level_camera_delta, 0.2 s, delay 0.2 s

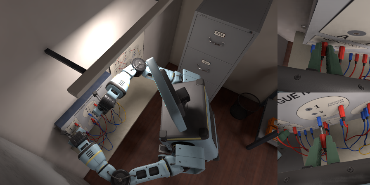R -254 1010 503, -45 88 16, 53 12 84, 11. L -397 1122 390, -37 83 42, 53 -17 83, 11. Base. Camera 1346, 1 84 54, 100 -1 0

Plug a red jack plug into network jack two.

R499500500500500500489 L501500500500500501489
